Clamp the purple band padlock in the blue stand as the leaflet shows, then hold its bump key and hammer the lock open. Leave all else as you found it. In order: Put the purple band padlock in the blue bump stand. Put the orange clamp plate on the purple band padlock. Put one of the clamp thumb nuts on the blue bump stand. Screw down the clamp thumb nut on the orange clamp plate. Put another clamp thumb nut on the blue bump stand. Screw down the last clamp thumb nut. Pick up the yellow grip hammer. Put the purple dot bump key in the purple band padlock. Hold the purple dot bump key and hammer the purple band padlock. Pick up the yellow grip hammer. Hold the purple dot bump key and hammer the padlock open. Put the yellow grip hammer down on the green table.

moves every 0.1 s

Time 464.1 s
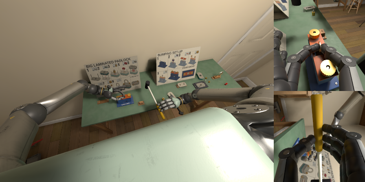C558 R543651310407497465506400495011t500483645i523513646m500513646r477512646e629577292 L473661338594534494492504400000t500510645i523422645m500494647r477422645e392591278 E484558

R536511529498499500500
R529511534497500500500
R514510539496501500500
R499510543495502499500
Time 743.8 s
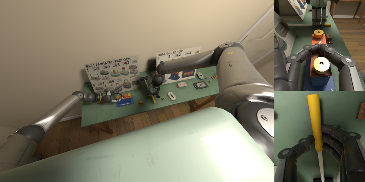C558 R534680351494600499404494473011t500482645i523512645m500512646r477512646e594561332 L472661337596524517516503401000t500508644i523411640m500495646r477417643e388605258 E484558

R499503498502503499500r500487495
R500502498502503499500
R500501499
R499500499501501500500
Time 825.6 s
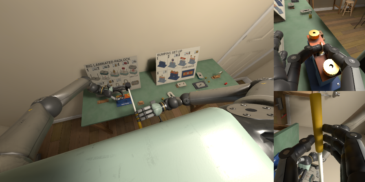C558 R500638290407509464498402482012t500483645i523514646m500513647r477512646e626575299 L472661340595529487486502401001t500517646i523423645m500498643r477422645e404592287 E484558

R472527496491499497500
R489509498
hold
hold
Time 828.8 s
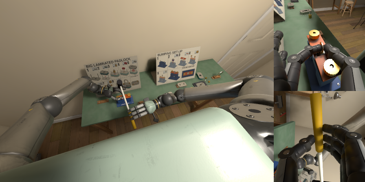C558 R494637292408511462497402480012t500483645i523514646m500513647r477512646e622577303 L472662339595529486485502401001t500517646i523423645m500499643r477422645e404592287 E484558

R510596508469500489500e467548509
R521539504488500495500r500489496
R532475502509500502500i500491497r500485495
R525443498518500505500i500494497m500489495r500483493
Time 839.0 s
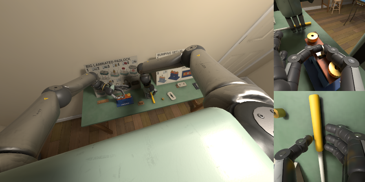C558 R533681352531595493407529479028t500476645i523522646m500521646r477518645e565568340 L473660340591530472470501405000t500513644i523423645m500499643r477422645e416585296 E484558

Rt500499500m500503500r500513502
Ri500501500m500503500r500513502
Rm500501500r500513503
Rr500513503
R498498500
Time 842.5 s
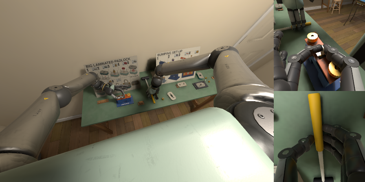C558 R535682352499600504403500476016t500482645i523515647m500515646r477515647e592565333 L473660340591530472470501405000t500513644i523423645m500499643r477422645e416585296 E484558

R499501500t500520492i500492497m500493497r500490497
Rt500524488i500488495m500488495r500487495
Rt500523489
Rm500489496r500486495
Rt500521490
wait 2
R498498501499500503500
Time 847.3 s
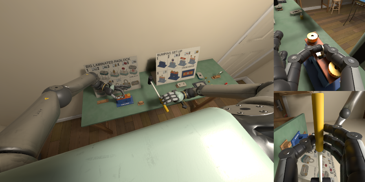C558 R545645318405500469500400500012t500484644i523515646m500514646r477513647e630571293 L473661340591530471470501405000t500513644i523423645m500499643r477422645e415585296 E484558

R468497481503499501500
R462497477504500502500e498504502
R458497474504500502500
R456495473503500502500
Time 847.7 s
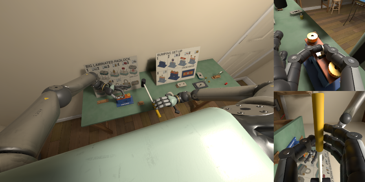C558 R529644309405499468503400496012t500484644i523515646m500514646r477513646e629573294 L473660340591530471470501405000t500513644i523423645m500499643r477422645e415585296 E484558

R457495473503500502500
R458495474503500502500
R459496475503500502500
R463498479503500502500
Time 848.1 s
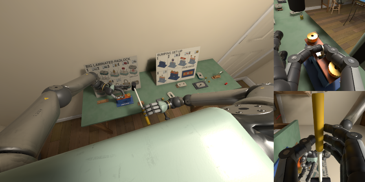C558 R512642298405497468506401492012t500484644i523515646m500514646r477513646e626579295 L473660340591530471470501405000t500513644i523423645m500499643r477422645e415585296 E484558

R466500484
R469502489
R473504492
R478504495e489511507
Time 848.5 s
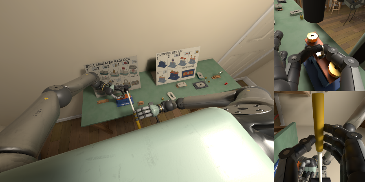C558 R499643292405496468507401491012t500484644i523515646m500514646r477513646e621587297 L473660340591530471470501405000t500513644i523423645m500499643r477422645e416585296 E484558

R483503496
R490501498
hold
hold
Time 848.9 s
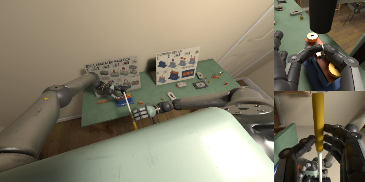C558 R495644291405496468507401491012t500484644i523515646m500514646r477513646e619589298 L473660340591530471470501405000t500513644i523423645m500499643r477422645e416585296 E484558

L493504498501495499500e495507495
L493505496501489498500e477515483
Ri500486495r500488495 L493505494501488498500e463521470
L494504493501488499500e459525460
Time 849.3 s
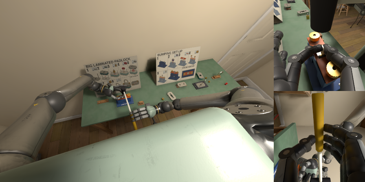C558 R495644291405496468507401491012t500484644i523515646m500514646r477513646e619589298 L473660340594529484482502402000t500513644i523423645m500499643r477422645e406590289 E484558

L495504492501484499500e457532446
L495504492501479500500e462537433
L495503492501476500500e472536428
L495503491501473500500
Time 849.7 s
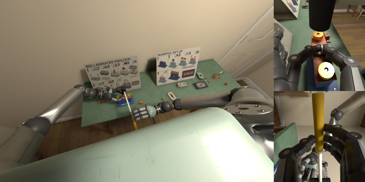C558 R496644291405496468507401491012t500484644i523515646m500514646r477513646e620589298 L473661338595530511511503401000t500512644i523423645m500498644r477422645e391605262 E484558

L495502492500477500500
L495502495499493500500t500482491m500527482
L495502498499508499500m500529480
L496502499500508500500
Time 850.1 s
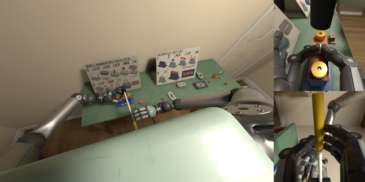C558 R496644291405496468507401491012t500484644i523515646m500514646r477513646e620589298 L473661338593529522522503403000t500510643i523423645m500496645r477422645e389609254 E484558

L496502498
hold
hold
R501475495510500502500 L496502497499500500500m500530479
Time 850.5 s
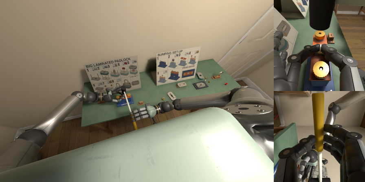C558 R496644291405496468507401491012t500484644i523515646m500514646r477513646e620589298 L473661338593529521520504402000t500510643i523423645m500497645r477422645e389608255 E484558

R501447494520501504500
R496419499528501507500
R492412502529500509500
R495472498509499503500
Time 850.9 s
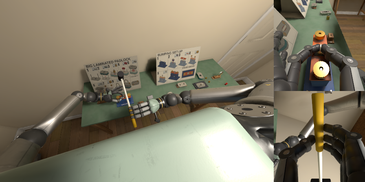C558 R494613291405499468516411456012t500484644i523515647m500514646r477513646e629573296 L473661338594529520520503402000t500510643i523423645m500497645r477422645e389608255 E484558

R500548494485499496500
R503589499471500491500e476545508 Lt500484492m500530478
R503604504466500489500e467553508
R503591505471500490500
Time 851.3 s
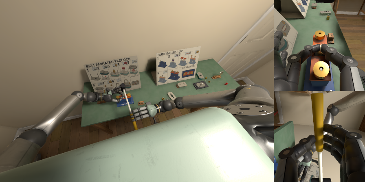C558 R496645291405498467505401490012t500484644i523515647m500514646r477513646e620589298 L473661338594529520520503402000t500510643i523423645m500497645r477422645e389608255 E484558

R511513500496500498500
R521435497521501506500
R510442494519501505500
R488499492501500500500t500521490i500485494r500490496
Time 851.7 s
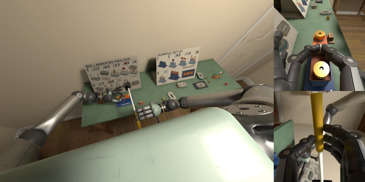C558 R501637291405499468508402481012t500484645i523514646m500514646r477514646e626581296 L472661338593529520520503402000t500510644i523423645m500497645r477422645e389608255 E484558

R480525495492499497500 Lt500484492m500531477
R488513498
hold
R501500498500500500500
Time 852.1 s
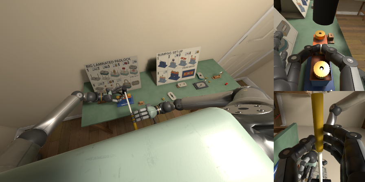C558 R496643290405499468505401489012t500484645i523515647m500514646r477513646e622588297 L473661338594529520520503402000t500511644i523423645m500497645r477422645e389608255 E484558

hold
R499499499
R496482500507499501500
R494458501515498502500
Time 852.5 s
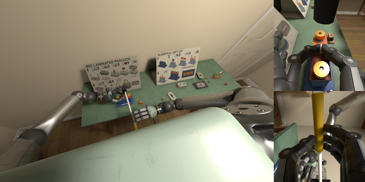C558 R496641290406499467506401486012t500484645i523515647m500514646r477513646e622586297 L473661338594529520520503402000t500511644i523423645m500497645r477422645e389608255 E484558

R485425503525498505500e513464507
R476399504533499510500
R481444498518500506500
R494524492493500498500
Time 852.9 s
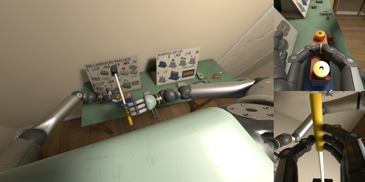C558 R489611291406503466514413453012t500484645i523513646m500514646r477514647e627574299 L473661338594529520520503402000t500511644i523423645m500497645r477422645e389608255 E484558

R506581496474500492500i500488495r500487495
R512599504467500490500
R515603507466500488500e471545502 Lt500485493m500531476
R518553503483500493500
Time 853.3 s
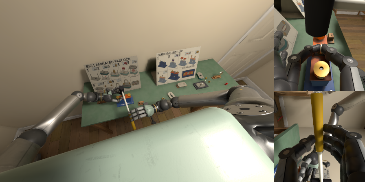C558 R494650292406501465500400497012t500484645i523514646m500514646r477513646e617592300 L473661338594529520520503402000t500511644i523423645m500497645r477422645e389608255 E484558

R521478499508500502500
R517440496520500506500
R507435496522500507500i500485494r500490496
R493474496509500503500
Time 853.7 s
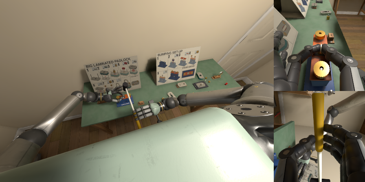C558 R500633292406502465506403477012t500484645i523515646m500514646r477513646e626578297 L472661338593529520520503402000t500511644i523423645m500497644r477422645e389608255 E484558

R481528496491500497500
R482541497487500496500
R491520498493500498500
hold
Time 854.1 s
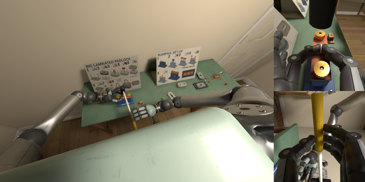C558 R495643291406501465503401489012t500484645i523515646m500514646r477513646e621587298 L473661338594529520520503402000t500511644i523423645m500498644r477422645e389608254 E484558

R500500497
R500499498
R501482494507501500500
R502458487516502501500
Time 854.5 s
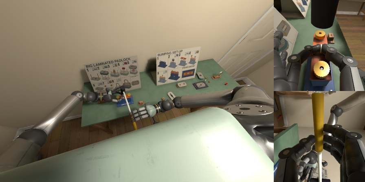C558 R495640290406502466503401486012t500484645i523515646m500514646r477513646e622585298 L473661338594529520520503402000t500511644i523423645m500498644r477422645e389608255 E484558

R495428489525502505500e522459495
R485403497533501509500
R486448498518500506500
R496529493491499497500
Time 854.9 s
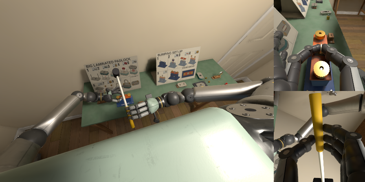C558 R492612288405506469509412453012t500484645i523513646m500514646r477514647e629571297 L473661338594529520520503402000t500511644i523423645m500498644r477422645e389608255 E484558

R504581497473499492500i500488495r500487495 Lm500531475
R508599504467500490500
R510602508467500489500e469548506
R517545504486500494500
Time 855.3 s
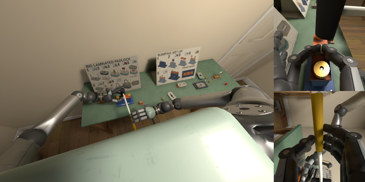C558 R495651289406505466496400496012t500484645i523514646m500514646r477514647e618590299 L472661338593529520520503402000t500511644i523423645m500498644r477422645e389608255 E484558

R525464498512500503500
R512450493516500504500
R488486492505500501500i500485494r500491496
R480508495498500499500
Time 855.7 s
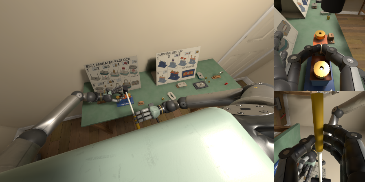C558 R499641288406506467499401485012t500484645i523514646m500514646r477513646e624582297 L472661339593529521520503402000t500511644i523423645m500498644r477422645e389608255 E484558

R488506498
R497501499500500500500
R500499498
hold
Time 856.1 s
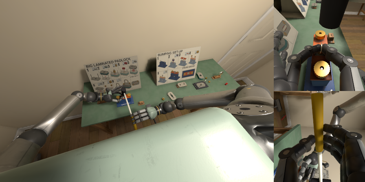C558 R496643287406506466499401487012t500484645i523515646m500514646r477513646e622585298 L473661338594529520520503402000t500511644i523423645m500498644r477422645e389608255 E484558

hold
hold
R500499498
hold
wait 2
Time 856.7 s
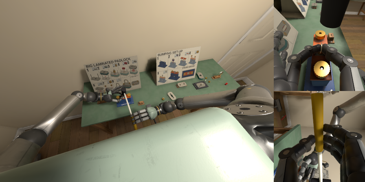C558 R497643287406506466499401487012t500484645i523515646m500514646r477513646e623585297 L473661338594529520520503402000t500511644i523423645m500498644r477422645e389608255 E484558

R499476500509500502500
R497448501518500504500
R488419503527500507500
R482414502529500509500
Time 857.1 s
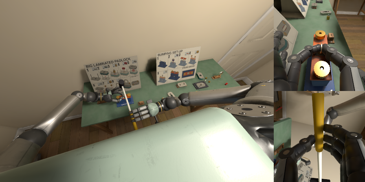C558 R494622289405508468504407464012t500484645i523515646m500514646r477513646e628574296 L472661338594529520520503402000t500511644i523423645m500498644r477422645e389608255 E484558

R488474496509500503500e499494505
R498547494485500496500
R506589500471500491500i500488495r500487495
R510604506466500489500
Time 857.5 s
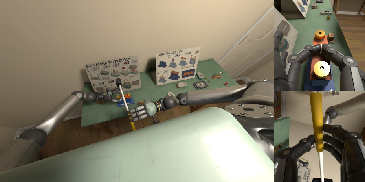C558 R493633288406508467501403475012t500484645i523514646m500514646r477513646e624580299 L473660338594529520520503402000t500511644i523423645m500498644r477422645e389608255 E484558

R511590508471500490500
R518518503494500497500i500486495r500490496
R525437497520500506500i500489496r500486495
R513438493520500506500e528455492
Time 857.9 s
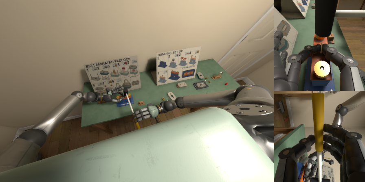C558 R501641290406507466498401485012t500484645i523515646m500514646r477512646e626581296 L473661338594529520520503402000t500512644i523423645m500498644r477422645e389608254 E484558

R487496491502500500500i500485494r500491497e494503507
R477525495492500497500i500487495r500489496e481527511
R486516498
hold
